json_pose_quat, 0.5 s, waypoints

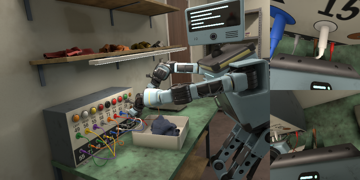R 568 -144 209, 50 -29 -81, -51 -86 -1, 11. L 701 0 81, 49 -30 -82, -52 -86 0, 10. Base. Camera 554 1254 560, 7 -98 -20, -99 -5 -10
{"right": {"position": [0.568, -0.144, 0.209], "rotation": [0.078, 0.918, -0.253, 0.295], "gripper": 0.011}, "left": {"position": [0.701, 0.000, 0.081], "rotation": [0.081, 0.919, -0.255, 0.290], "gripper": 0.010}, "base": [0.000, 0.000, 0.000]}

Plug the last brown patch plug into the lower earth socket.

{"right": {"position": [0.569, -0.145, 0.209], "rotation": [0.074, 0.920, -0.247, 0.295], "gripper": 0.000}, "left": {"position": [0.698, 0.000, 0.082], "rotation": [0.080, 0.920, -0.256, 0.287], "gripper": 0.025}, "base": [-0.001, 0.000, 0.000]}
